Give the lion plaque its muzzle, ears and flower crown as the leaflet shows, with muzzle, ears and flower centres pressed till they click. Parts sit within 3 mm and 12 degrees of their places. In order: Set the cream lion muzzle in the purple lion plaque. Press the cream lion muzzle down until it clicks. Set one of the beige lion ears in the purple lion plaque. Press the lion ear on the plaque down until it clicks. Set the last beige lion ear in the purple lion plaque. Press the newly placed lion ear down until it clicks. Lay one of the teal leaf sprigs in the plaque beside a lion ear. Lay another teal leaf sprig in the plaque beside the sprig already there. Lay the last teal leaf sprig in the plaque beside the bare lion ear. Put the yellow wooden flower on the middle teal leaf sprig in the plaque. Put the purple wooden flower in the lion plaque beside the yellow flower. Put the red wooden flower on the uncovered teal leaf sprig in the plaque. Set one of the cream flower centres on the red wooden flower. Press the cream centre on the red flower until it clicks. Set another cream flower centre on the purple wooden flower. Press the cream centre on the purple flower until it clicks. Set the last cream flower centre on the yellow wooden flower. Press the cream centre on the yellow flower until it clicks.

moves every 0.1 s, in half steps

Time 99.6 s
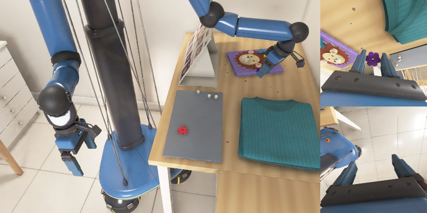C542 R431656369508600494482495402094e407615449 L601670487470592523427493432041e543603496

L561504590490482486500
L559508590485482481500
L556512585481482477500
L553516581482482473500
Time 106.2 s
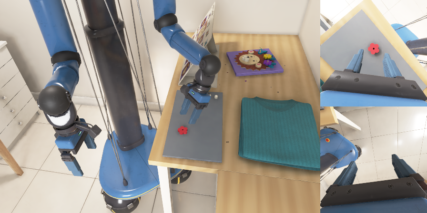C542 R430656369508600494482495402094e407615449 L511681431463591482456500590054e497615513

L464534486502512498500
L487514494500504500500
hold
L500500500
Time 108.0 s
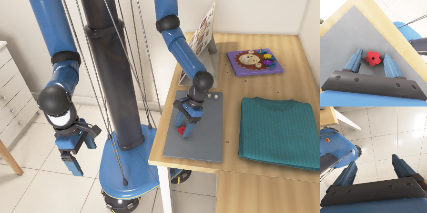C542 R430656369508600494482495402094e407615449 L506694429463591483458500591059e499615509

hold
hold
L500498500500500500460
L500498500500500500490
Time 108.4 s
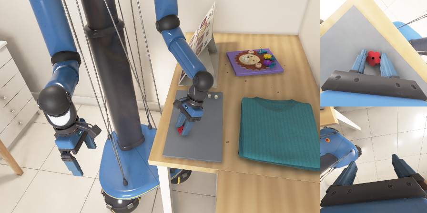C542 R430656369508600494482495402094e407615449 L506694429463591483458500591039e499615509

L500500500500500500490
L500488500500500500490
L500464500
L512446504500496502500
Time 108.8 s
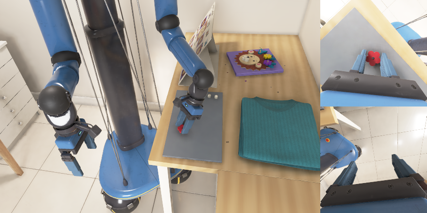C542 R431656369508600494482495402094e407615449 L506690429463591483458500591039e499615511

L535436509497490504500
L556434519497484506500
L569434527499478504500
L580444532502476498500
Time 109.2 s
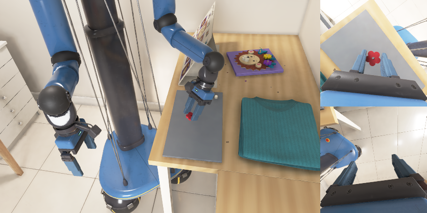C542 R430656369508600494482495402094e407615449 L518675433463590477448500585039e497615514

L589462538505474495500
L595478541511472492500
L599490543518472489500
L600498547522472487500
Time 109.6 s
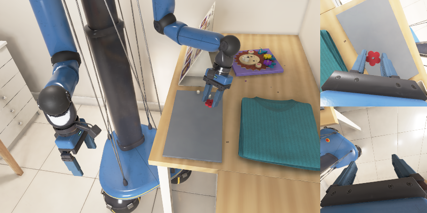C542 R430656369508600494482495402094e407615449 L538670442473593477431498573039e497615512

L601502552526472488500
L599504557532472491500
L596504559536474491500
L594504563539474494500
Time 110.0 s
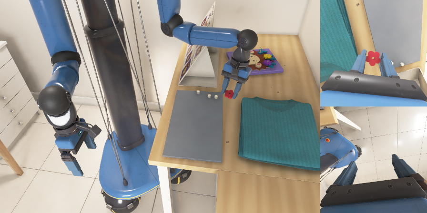C542 R430656369508600494482495402094e407615449 L559670454483598494417489555039e505615505

L591504566545472499500
L589502568546470501500
L585500569546470503500
L582500575542472506500
